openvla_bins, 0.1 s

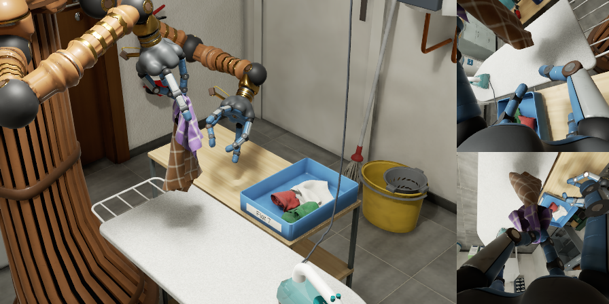R -147 -152 1768, 30 76 57, 89 -43 11, 0, tips 0 6 171, 115 0 177, 11 16 183, -116 0 177. L -23 -23 2087, -41 86 -31, -87 -25 43, 39, tips 0 30 179, 139 0 161, 0 -29 178, -140 0 160. Base. Camera 2124, -2 -86 -52

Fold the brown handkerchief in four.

129 122 125 129 129 128 0 128 128 128 128 128 128 128 128 128 128 128 128 127 130 125 124 131 132 52 128 128 128 128 128 128 128 128 128 128 128 128 128 128 128
